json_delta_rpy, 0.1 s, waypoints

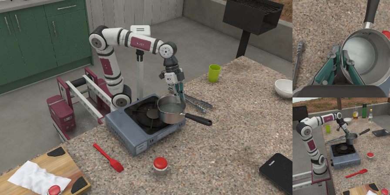R 750 91 951, 44 -1 -90, 20 -97 10, 6. Camera 1395 -636 1719, -61 49 -62, 62 79 2

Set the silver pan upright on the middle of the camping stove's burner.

{"arm": {"position": {"x": -66.5, "y": -24.5, "z": -1.1}, "rotation": {"roll": -0.4, "pitch": 0.2, "yaw": -0.6}, "grip": 0.00}}
